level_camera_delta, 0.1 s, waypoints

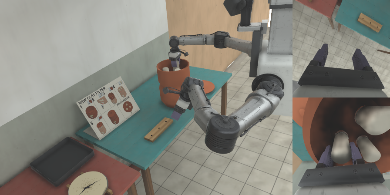R 116 783 1747, 0 100 0, -53 0 -85, 47. L 55 708 1012, -44 88 18, 39 0 92, 70. Base. Camera 1086, -7 51 86, 99 14 0

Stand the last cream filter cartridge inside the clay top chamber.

R500516500500501500496 L500499501501500500500 B500499500
